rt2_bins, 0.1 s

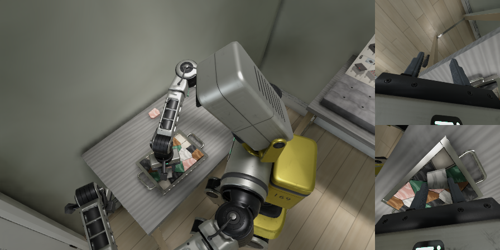R 335 37 865, 0 -1 -100, 81 59 0, 44. L 460 279 881, -1 0 -100, 32 -95 0, 59. Base. Camera 113 392 1766, 20 -54 -82, -94 -35 0

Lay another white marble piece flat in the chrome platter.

0 128 136 125 128 128 158 175 128 128 128 128 128 128 119 128 128 128
